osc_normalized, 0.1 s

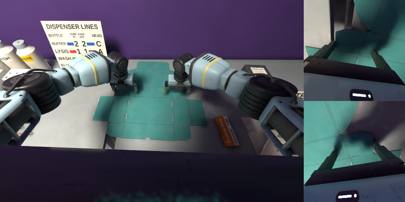R 601 -120 16, 1 -1 -100, -1 -100 1, 110. L 599 168 16, 0 -1 -100, -1 -100 1, 110. Base. Head 2 56. Camera 147 3 591, 56 2 -83, 4 -100 0

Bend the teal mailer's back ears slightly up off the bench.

[-0.004, 0.006, 0.023, -0.046, 0.002, -0.011, -1.00, 0.000, -0.001, 0.022, 0.045, 0.008, 0.004, -1.00, 0.000, 0.000, 0.000, 0.000, 0.000]
